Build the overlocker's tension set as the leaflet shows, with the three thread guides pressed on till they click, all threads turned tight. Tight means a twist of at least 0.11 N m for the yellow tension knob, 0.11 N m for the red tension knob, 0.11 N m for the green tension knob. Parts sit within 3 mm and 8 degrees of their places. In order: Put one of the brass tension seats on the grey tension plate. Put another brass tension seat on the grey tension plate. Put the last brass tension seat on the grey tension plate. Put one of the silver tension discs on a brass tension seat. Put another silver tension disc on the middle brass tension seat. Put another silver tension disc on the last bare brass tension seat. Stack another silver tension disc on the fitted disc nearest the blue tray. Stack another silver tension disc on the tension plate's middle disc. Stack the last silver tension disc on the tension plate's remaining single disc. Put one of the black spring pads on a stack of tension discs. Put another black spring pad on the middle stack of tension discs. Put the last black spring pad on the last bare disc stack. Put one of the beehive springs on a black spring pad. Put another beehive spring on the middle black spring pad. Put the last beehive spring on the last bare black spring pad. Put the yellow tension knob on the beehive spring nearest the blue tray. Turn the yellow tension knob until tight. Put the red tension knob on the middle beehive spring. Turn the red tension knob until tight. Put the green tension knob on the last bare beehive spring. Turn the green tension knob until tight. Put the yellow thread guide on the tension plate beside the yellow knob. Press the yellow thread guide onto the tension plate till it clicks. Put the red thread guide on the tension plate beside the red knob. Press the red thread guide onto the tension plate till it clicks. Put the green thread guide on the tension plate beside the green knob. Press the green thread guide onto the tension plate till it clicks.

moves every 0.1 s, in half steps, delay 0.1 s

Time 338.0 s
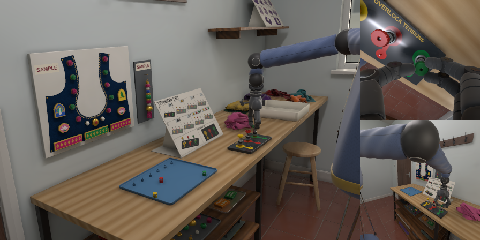C515 R599627670500600500503500600016t500480658i515518659m485518659e694515627

Rt500502500i500497499m500497499
Rt500501500i500499500m500499500
Rt500499500i500501500m500501500
Rt500497500i500502500m500503500
Rt500496500i500504500m500504500
Rt500496500
hold
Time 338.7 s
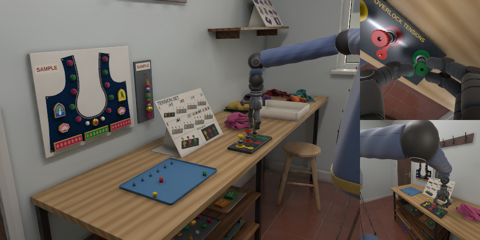C515 R599627670500600500503500600021t500477658i515521659m485521659e694515627

hold
R500494498500484500500
R500496498500448500500m500501500
R502496498502418500500i500501500
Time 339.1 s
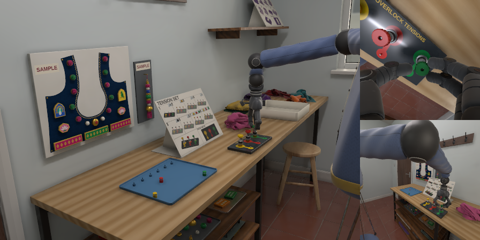C515 R599627669500600500498500600025t500475658i515523659m485523660e694515627

R502496498502408500500e498494500
R502496498500406500500
R502496498500406500500
R502496500500408500500e494492502
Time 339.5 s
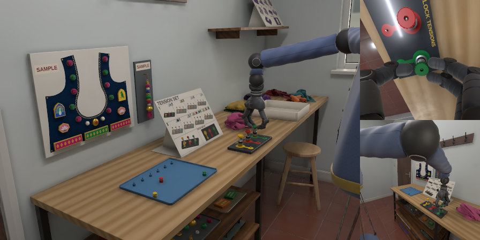C515 R599627670500600500436500577027t500474658i515524660m485524660e694513627

R502496500500408500500
R502496500500406500500
R500496500500406500500e490492503
R500496500500406500500
